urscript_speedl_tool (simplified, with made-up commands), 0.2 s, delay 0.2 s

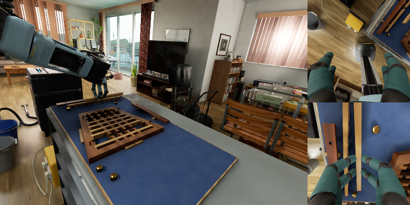R -294 307 851, 0 100 1, 73 0 -68, 6, tips 19 -11 130, 19 11 130, -19 11 130, -19 -11 130. L -647 65 742, 0 100 0, 97 0 -25, 112, tips 19 66 131, 19 -66 131, -19 -66 131, -19 66 131. Base. Camera 372, 3 35 94, 100 -8 0

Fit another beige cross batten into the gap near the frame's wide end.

right: speedl(in_tool([-0.074, 0.010, 0.002, 0.00, 0.00, 0.00]), a=5)
right: rq_move(255)
right: set_thumb([0.000, 0.000, 0.000])
right: set_index([0.000, 0.000, 0.000])
right: set_middle([0.000, 0.000, 0.000])
right: set_ring([0.000, 0.000, 0.000])
left: speedl(in_tool([0.000, 0.000, 0.000, 0.00, 0.00, 0.00]), a=5)
left: rq_move(0)
left: set_thumb([0.000, 0.000, 0.000])
left: set_index([0.000, 0.000, 0.000])
left: set_middle([0.000, 0.000, 0.000])
left: set_ring([0.000, 0.000, 0.000])
set_base([0.000, 0.000, 0.00])
